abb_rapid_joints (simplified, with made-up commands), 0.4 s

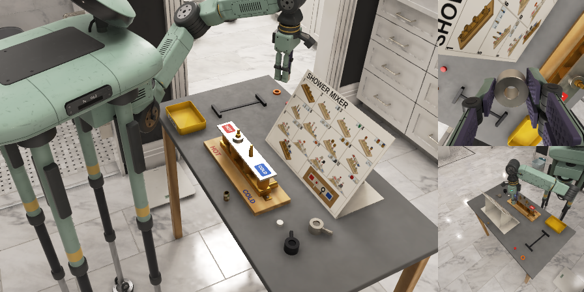R joints -18 120 71 84 61 109 1, 636 -258 296, 2 0 -100, -98 -22 -2, 36. Torso joints 619. Base. Camera -396 -980 1022, 55 54 -64, 70 -71 0
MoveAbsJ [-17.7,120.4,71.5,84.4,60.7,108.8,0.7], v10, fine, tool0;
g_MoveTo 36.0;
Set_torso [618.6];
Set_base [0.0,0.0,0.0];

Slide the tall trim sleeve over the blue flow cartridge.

MoveAbsJ [-17.0,116.9,66.8,102.8,57.6,103.9,-2.4], v300, fine, tool0;
g_MoveTo 30.7;
